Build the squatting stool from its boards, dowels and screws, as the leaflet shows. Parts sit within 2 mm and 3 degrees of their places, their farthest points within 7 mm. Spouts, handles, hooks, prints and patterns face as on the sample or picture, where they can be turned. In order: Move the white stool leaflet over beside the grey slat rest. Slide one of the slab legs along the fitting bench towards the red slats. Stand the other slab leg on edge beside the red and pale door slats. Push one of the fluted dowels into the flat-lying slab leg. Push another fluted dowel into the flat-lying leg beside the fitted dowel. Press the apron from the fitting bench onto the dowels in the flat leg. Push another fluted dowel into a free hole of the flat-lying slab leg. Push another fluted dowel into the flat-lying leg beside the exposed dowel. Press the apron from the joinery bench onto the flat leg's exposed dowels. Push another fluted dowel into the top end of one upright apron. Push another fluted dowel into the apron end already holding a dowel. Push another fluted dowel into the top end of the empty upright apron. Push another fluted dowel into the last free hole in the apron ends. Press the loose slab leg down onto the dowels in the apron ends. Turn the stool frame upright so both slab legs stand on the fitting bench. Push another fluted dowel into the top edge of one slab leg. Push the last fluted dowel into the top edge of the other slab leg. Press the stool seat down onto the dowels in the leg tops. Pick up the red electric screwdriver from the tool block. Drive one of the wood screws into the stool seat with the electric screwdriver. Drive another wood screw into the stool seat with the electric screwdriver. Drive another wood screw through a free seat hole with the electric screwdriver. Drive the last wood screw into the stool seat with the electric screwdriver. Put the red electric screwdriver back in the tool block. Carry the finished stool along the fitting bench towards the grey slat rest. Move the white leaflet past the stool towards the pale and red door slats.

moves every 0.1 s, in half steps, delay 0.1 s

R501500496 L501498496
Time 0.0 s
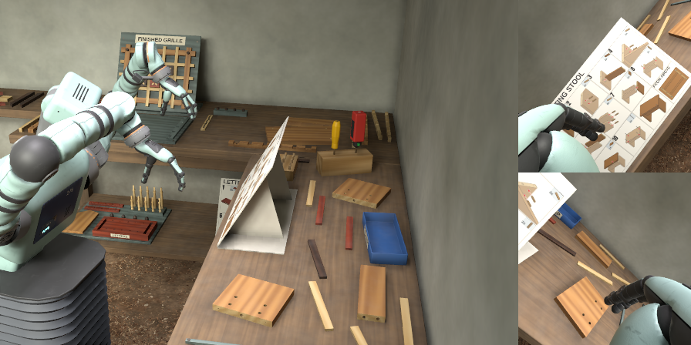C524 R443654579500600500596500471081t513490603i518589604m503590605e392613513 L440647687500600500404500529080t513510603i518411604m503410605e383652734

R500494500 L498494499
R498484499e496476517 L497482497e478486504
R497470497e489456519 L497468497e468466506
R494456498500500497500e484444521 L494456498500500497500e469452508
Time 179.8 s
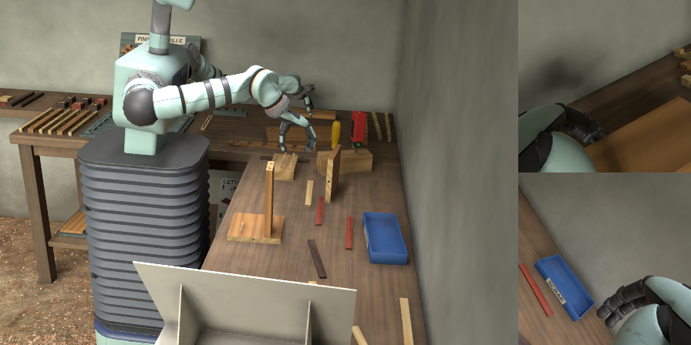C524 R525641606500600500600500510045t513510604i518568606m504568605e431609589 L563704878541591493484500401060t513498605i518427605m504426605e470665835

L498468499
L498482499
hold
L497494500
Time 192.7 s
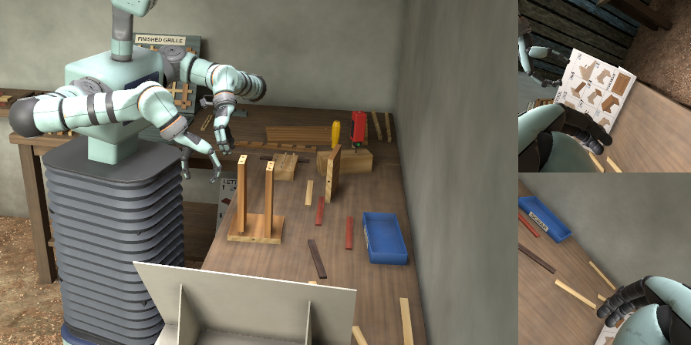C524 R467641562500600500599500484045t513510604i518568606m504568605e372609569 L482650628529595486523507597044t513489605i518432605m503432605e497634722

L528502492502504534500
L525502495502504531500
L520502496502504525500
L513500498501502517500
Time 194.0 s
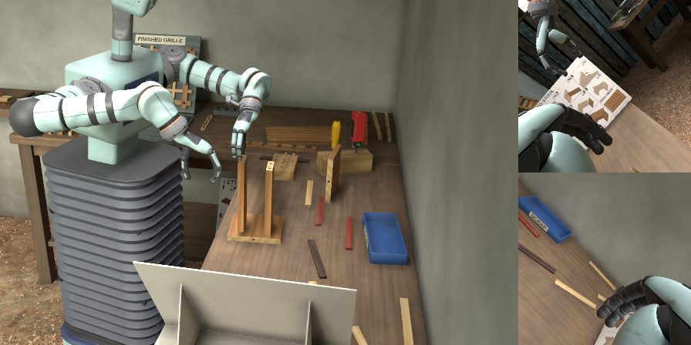C524 R467641562500600500599500484045t513510604i518568606m504568605e372609569 L489653625497599488524512596044t513489605i518432605m503432605e496637721

L499520504
L499518504
L500516506
L500520506t500501500
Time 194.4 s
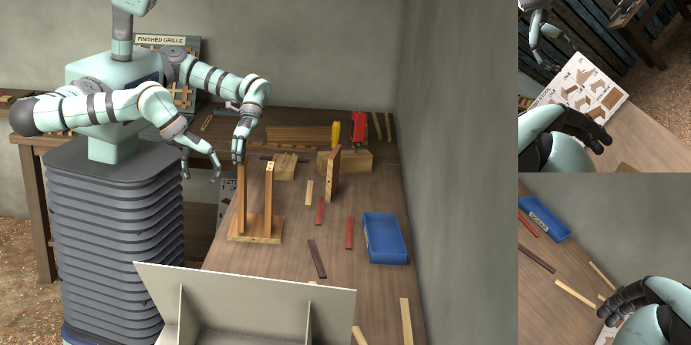C524 R467641562500600500599500484045t513510604i518568606m504568605e372609569 L489657626497599488524512596043t513488605i518432605m503432605e495640722

L500524503500500500500
L500526503t500503500
L502528504
L503530503t501505501
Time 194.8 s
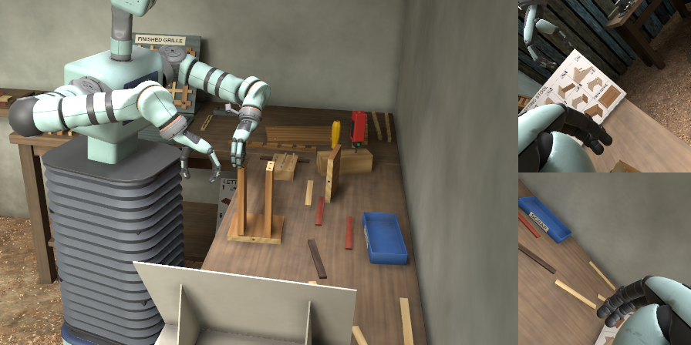C524 R467641562500600500599500484045t513510604i518568606m504568605e372609569 L489660626498599489525511596041t512486604i518432605m503432605e495642722

L503530503t502506501
L502528501t502507502
Lt502508502
Lt502509502
Lt503510502
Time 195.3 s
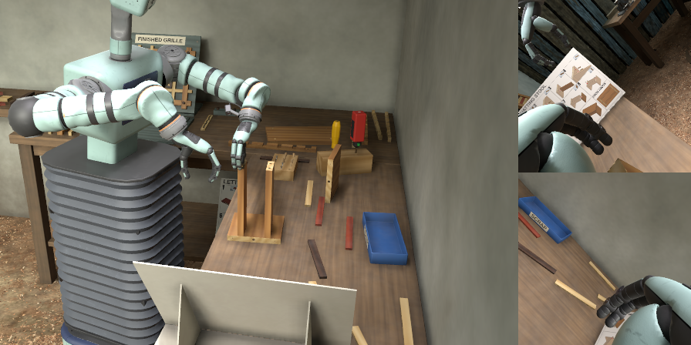C524 R467641562500600500599500484045t513510604i518568606m504568605e372609569 L489660627498599490525510596040t512485603i518432605m503432605e495642722

L503526500t503511502
L503514500t503512502
L502498501t502504502i500503500m500503500
L504470511t501495500i500508500m500508500
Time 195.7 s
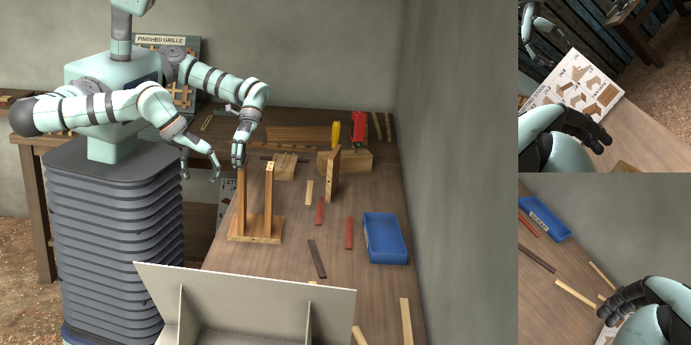C524 R467641562500600500599500484045t513510604i518568606m504568605e372609569 L489660626498599490525510596042t513487605i518432605m503432605e495641721

L506446527t500489499i500512500m500512500
L513468559498500499500t499489499i500510500m500510500
L522508588t499495500i500505500m500505500
L528528602502500501500t500496500i500503500m500503500e513538586
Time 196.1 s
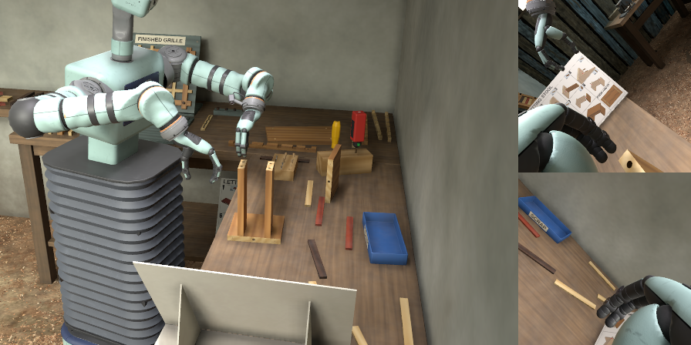C524 R467641561500600500599500484045t513510604i518568606m504568605e372609569 L492655635498599489524511596022t513479605i518444605m504444605e498639727

L531534601504500501500t500496499i500504499
L531536599t500499500i500501500
L531536599t500499500
L528536599503500500500
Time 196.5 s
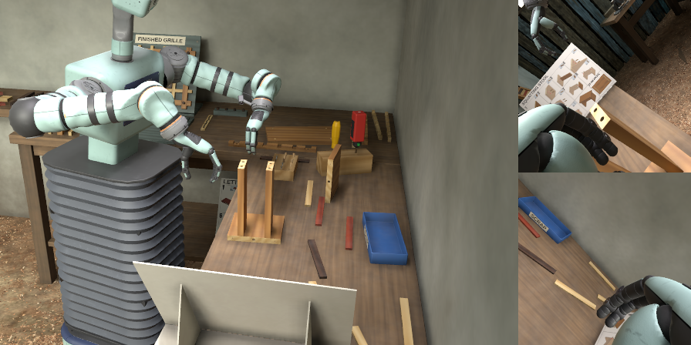C524 R467641562500600500599500484045t513510604i518568606m504568605e372609569 L498662656498600490524510597017t513476604i518447605m504446605e500646748

L528536599506500500500
L530534600
L531534599e473518580
L531536599503502500500e468516576
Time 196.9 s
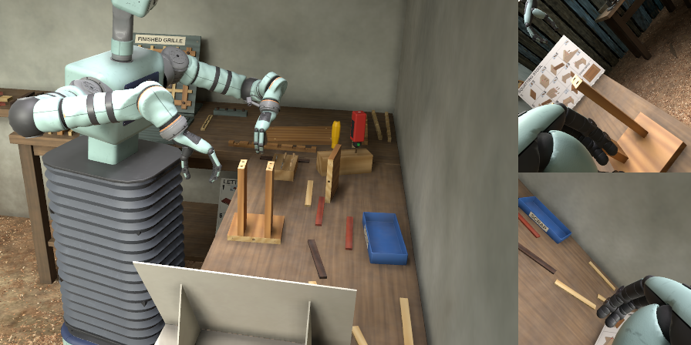C524 R467641562500600500599500484045t513510604i518568606m504568605e371609570 L505670678499600492524508597017t513475605i518446605m504446605e497650768

L531536599e468508573
L531536599506500500500e466504569
L530536600
L529534597
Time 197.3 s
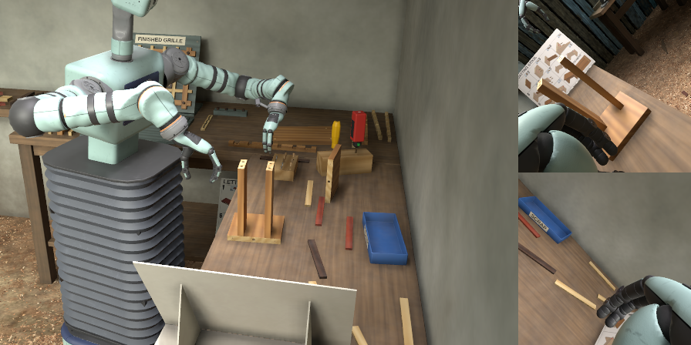C524 R467641562500600500599500484045t513510604i518568606m504568605e372609569 L512679700499600494525506597017t513475605i518446605m504446605e489652785

L529534597503500500500
L529536597504500498500
L528536596504500498500
L528534596
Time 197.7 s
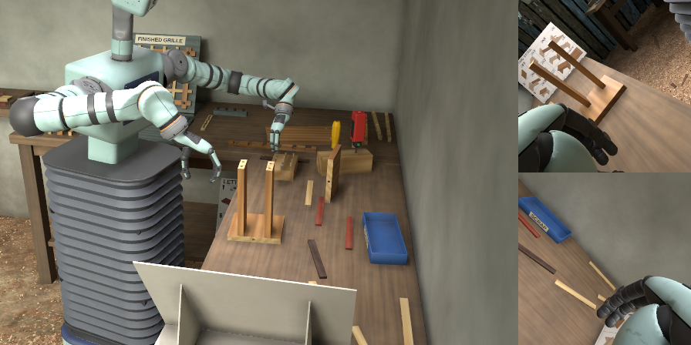C524 R467641562500600500599500484045t513510604i518568606m504568605e372609569 L519687721500600496525504597017t513475605i518446605m504446605e480652798

L528532596503500500500
L527532590506500500500
L524528579
L517520557
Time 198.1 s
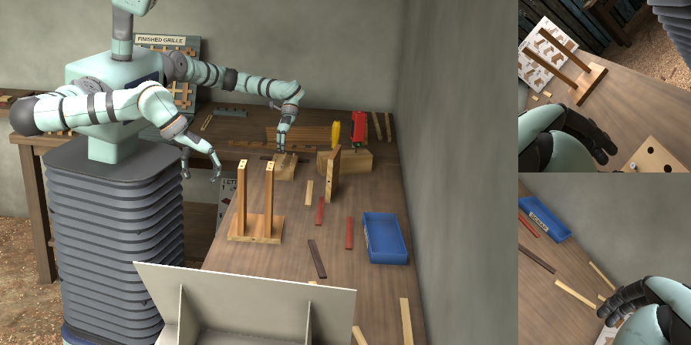C524 R467641562500600500599500484045t513510604i518568606m504568605e372609569 L525695742499600498525503597017t513475605i518446605m504446605e474651805

L508510536
L504504517
hold
hold
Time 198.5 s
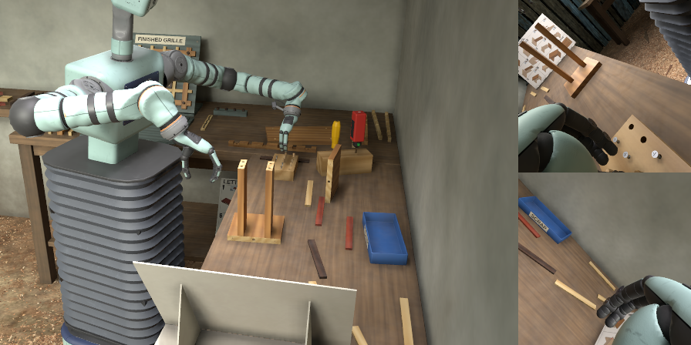C524 R467641562500600500599500484045t513510604i518568606m504568605e372609569 L527697749500600498525502597017t513475605i518446605m504446605e472650807

L497496500
hold
hold
L497498500
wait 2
L497508500
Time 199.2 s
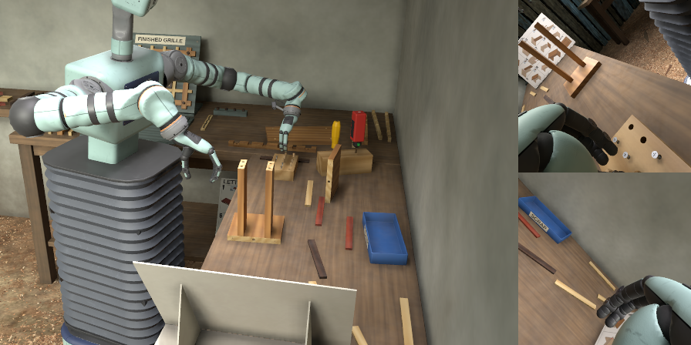C524 R467641562500600500599500484045t513510604i518568606m504568605e372609569 L527697749500600498525502597017t513475605i518446605m504446605e472650807

L496520499
L496534499e496530489
L497542500
L499536502
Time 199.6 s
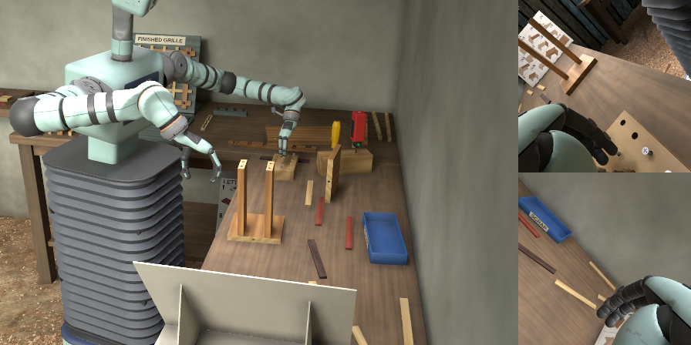C524 R467641562500600500599500484045t513510604i518568606m504568605e372609569 L526704749499600498525502597017t513475605i518446605m504446605e472654806

L497522500
L497510500
hold
hold
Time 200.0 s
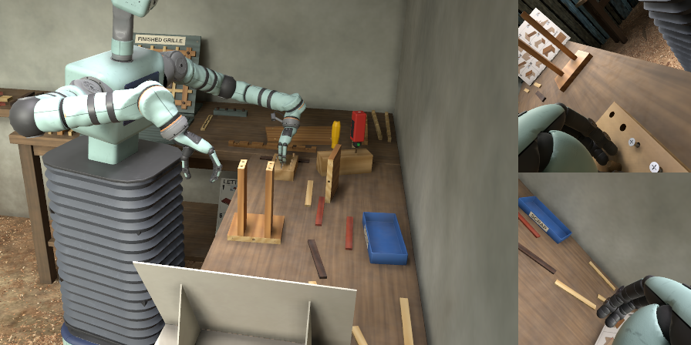C524 R467641562500600500599500484045t513510604i518568606m504568605e372609569 L526709749500600498525502597017t513475605i518446605m504446605e471658804

Lt500497500i500503500m500503500
Lt500495500i500505500m500505500
Li500505500m500505500
Lt500495500i500506500m500505500
Lt500495500i500506500m500505500
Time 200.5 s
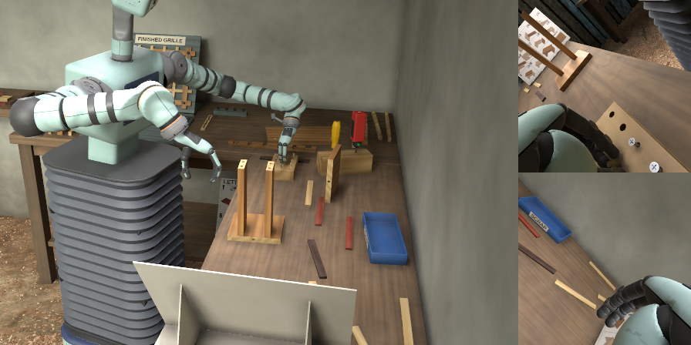C524 R467641562500600500599500484045t513510604i518568606m504568605e372609569 L527709749500600498525502597008t513471605i518450606m504450605e471658804

Lt500495500i500506500m500505500
Lt500495500i500505500m500505500
Lt500497499i500503499m500501499
Lt500494497i499504498m500501498
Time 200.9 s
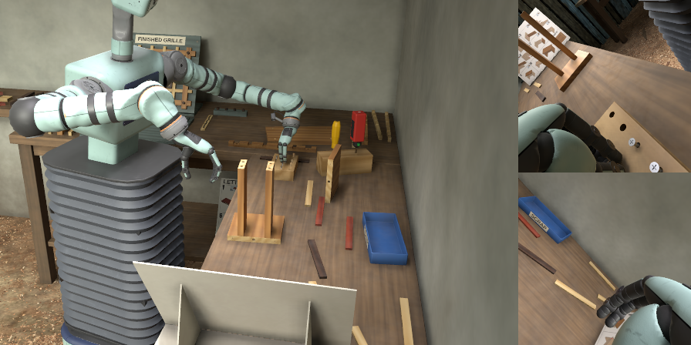C524 R467641562500600500599500484045t513510604i518568606m504568605e372609569 L526708749500600498525502597000t513468605i518455606m503454606e471658804

Lt500494497
Lt500493498i500504499m500504499
Lt500495499i500502500
hold
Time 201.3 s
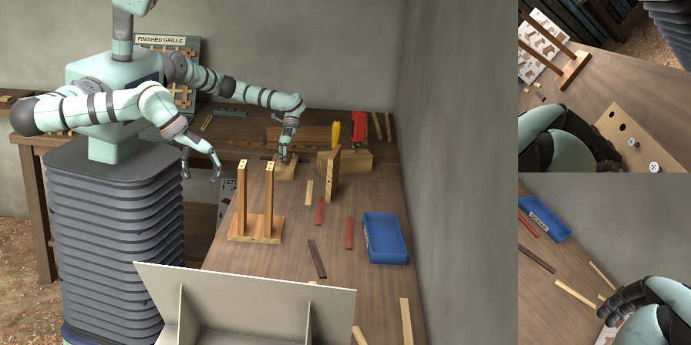C524 R467641562500600500599500484045t513510604i518568606m504568605e372609569 L526709749500600498525502597000t513466604i518457605m503453606e471658804

Lm501505498
hold
hold
hold
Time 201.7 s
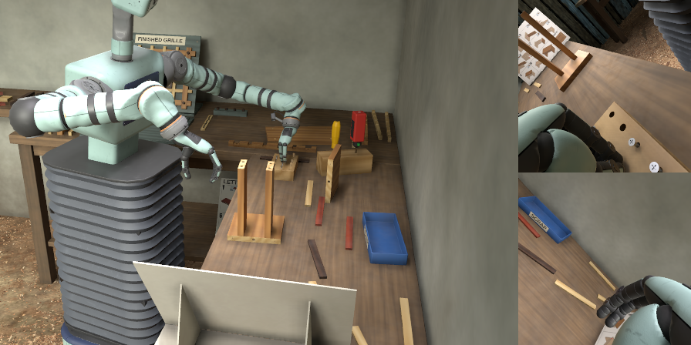C524 R467641562500600500599500484045t513510604i518568606m504568605e372609569 L526709749500600498525502597000t513466604i518458605m504454606e471658804

L498488499
L498480499
L499476502
L499472502t499495498m500504498
